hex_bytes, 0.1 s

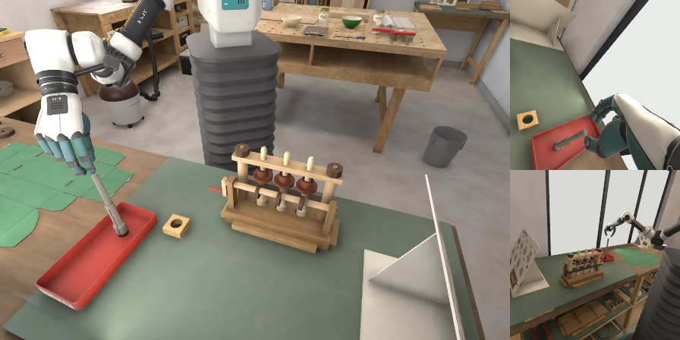R -341 351 437, 2 100 -8, 30 -8 -95, 30, tips 15 24 124, 24 69 125, 7 70 125, -10 41 66, -21 39 60. Base. Camera 607, 0 65 76, 100 -1 0

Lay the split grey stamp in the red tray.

8007FB8577F88017A8C5A800800800800800800800800800800800800800800800800800800
